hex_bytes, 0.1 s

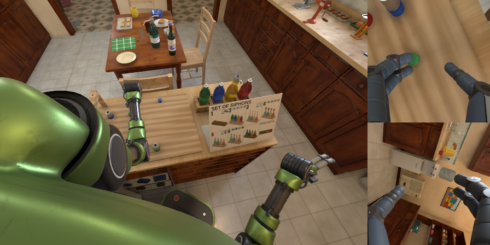R 606 634 165, 94 24 25, 12 -90 41, 80, tips 0 -49 146, 12 48 147, -12 48 147. L -351 750 620, -45 89 0, 30 15 94, 50, tips 0 34 146, 12 -33 146, -12 -33 146. Base. Camera 835, 0 85 53, 100 0 0

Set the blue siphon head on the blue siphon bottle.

8028027FC8008008005E28008008008008008008008008008A67788A38208217279A1800800800800800800800800800800800800
